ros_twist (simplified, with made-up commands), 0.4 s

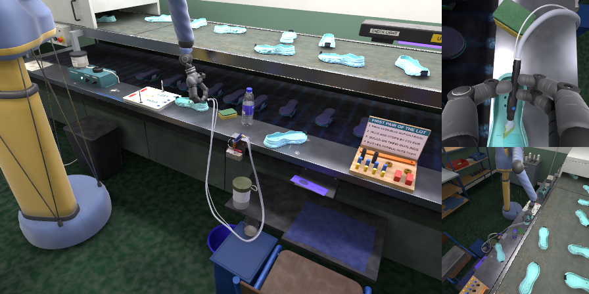R 243 -917 809, -19 -36 -91, -88 48 0, 6, tips 0 -16 158, 15 12 159, -15 12 159. Base. Camera -1387 -1117 1562, 83 4 -55, 6 -100 1

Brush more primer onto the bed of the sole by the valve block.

twist: {linear: {x: 0.029, y: 0.082, z: -0.003}, angular: {x: 0.00, y: 0.01, z: -0.01}}
gripper: {position: 0.000}
thumb: {thumb_x: 0.000, thumb_y: 0.000, thumb_z: 0.000}
index: {index_x: 0.000, index_y: 0.000, index_z: 0.000}
middle: {middle_x: 0.000, middle_y: 0.000, middle_z: 0.000}
cmd_vel: {linear: {x: 0.000, y: 0.000}, angular: {z: 0.000}}
